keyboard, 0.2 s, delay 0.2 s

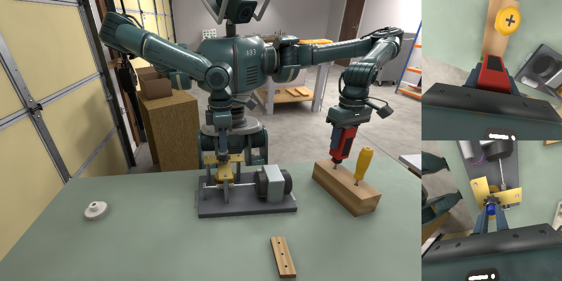R 16 336 562, 1 100 0, 4 0 -100, 17. L 384 361 575, 0 100 -1, -97 0 -26, 42. Base. Camera 526, -3 49 87, 100 6 0

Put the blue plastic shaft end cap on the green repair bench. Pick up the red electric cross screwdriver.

R> r4 x17 L> r10 s1 x10
